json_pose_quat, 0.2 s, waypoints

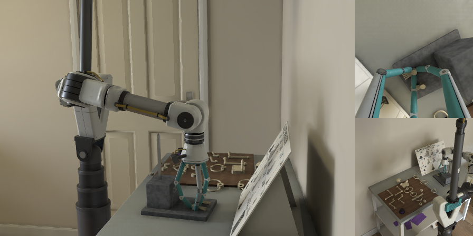R 615 -469 28, -2 4 -100, -49 87 5, 13, tips 0 -12 199, 12 7 199, -12 7 199. Camera 897 -1583 485, -28 95 -16, 96 28 -3
{"arm": {"position": [0.615, -0.469, 0.028], "rotation": [0.007, 0.256, -0.966, -0.023], "gripper": 0.013, "thumb": [0.000, -0.012, 0.199], "index": [0.012, 0.007, 0.199], "middle": [-0.012, 0.007, 0.199]}}

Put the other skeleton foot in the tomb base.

{"arm": {"position": [0.615, -0.470, 0.028], "gripper": 0.014, "thumb": [0.000, -0.013, 0.199], "index": [0.013, 0.007, 0.199], "middle": [-0.013, 0.008, 0.199]}}
